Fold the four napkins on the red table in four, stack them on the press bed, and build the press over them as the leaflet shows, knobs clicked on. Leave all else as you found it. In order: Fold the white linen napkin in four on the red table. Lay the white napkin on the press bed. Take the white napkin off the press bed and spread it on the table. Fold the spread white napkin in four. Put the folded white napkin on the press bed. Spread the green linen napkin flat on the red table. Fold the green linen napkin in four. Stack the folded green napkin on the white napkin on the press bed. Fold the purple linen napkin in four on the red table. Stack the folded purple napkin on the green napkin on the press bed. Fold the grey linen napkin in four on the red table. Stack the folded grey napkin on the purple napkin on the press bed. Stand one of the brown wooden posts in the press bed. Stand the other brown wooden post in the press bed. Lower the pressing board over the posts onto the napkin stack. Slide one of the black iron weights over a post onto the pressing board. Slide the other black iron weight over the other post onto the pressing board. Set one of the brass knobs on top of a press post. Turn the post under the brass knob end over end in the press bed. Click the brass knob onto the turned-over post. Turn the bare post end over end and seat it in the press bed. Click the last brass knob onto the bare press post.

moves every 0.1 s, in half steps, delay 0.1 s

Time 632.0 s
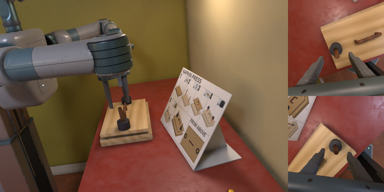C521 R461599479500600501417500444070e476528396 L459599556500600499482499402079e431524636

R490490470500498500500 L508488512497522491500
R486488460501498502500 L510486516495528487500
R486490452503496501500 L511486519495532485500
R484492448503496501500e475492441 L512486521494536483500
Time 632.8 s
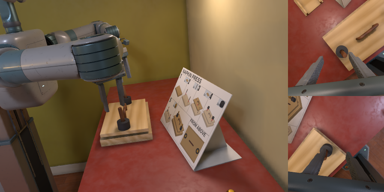C521 R457597465499600502419500442063e469526380 L463596563514599490449498414079e416526645

R481498433501496502500 L510494524493534486500
R480500431503496501500 L508494525491534486503
R478504423503494503500 L511496526489534487500
R476508417503494503497 L509496526487532487500
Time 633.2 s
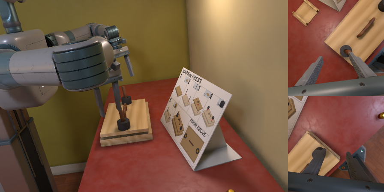C521 R455597454498600503420500439063e461527367 L465595567519596482433499426082e405528650

R473512410503494503500 L509498526485532488500
R472516406503494503500e412512403 L507498527483530489500
R472522402503494503500 L507498527483530489500e438508515
R471526398503494503500 L506498530483530489500
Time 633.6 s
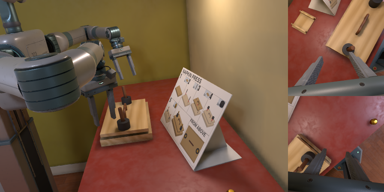C521 R451599439496600506423500437060e447530350 L467595572521593470421498439082e394531653

R473528397503494503500 L506496530483532489500
R473532397501494504500 L507498532483532489503
R472532402501492504500 L506498530483532489500
R472534406501492504497 L507500532483530489500
